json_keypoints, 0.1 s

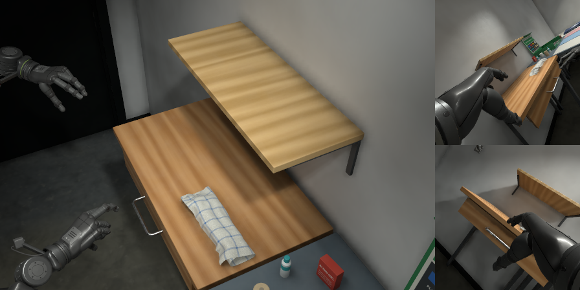R 421 -76 757, 63 31 -71, 64 31 70, 96, tips 15 -12 123, 24 105 125, 6 106 125, -9 40 66, -21 39 59. L 458 277 921, 43 -52 -74, -48 56 -67, 96, tips 15 12 123, 24 -105 124, 6 -107 125, -10 -40 66, -22 -39 59. Base. Camera 348 -911 1771, 32 66 -68, 89 -45 -1
{"right": {"points": [345.0, -112.8, 842.6, 383.7, -93.5, 716.5, 457.9, -57.7, 798.2], "thumb": [15.1, -12.5, 122.9], "index": [23.7, 104.8, 124.6], "middle": [6.1, 106.1, 125.5], "ring": [-9.5, 40.1, 65.6], "little": [-21.3, 39.2, 59.4]}, "left": {"points": [406.5, 338.6, 1009.5, 430.2, 309.2, 881.7, 486.2, 244.0, 959.7], "thumb": [14.7, 11.8, 122.8], "index": [24.1, -105.3, 124.2], "middle": [6.4, -106.6, 125.3], "ring": [-10.1, -40.3, 65.7], "little": [-21.6, -39.1, 59.3]}, "base": [0.0, 0.0, 0.000]}

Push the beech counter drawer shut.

{"right": {"points": [342.0, -120.4, 854.0, 379.8, -99.5, 727.9, 452.4, -60.4, 809.6], "thumb": [14.8, -12.1, 122.6], "index": [23.7, 105.8, 124.4], "middle": [6.1, 106.1, 125.4], "ring": [-9.4, 39.9, 65.2], "little": [-21.1, 39.3, 59.1]}, "left": {"points": [406.5, 338.7, 1009.5, 430.0, 309.3, 881.7, 486.1, 244.2, 959.6], "thumb": [14.8, 11.0, 123.2], "index": [24.0, -104.8, 124.4], "middle": [6.3, -106.8, 125.3], "ring": [-10.2, -40.2, 65.7], "little": [-21.1, -39.0, 58.5]}}
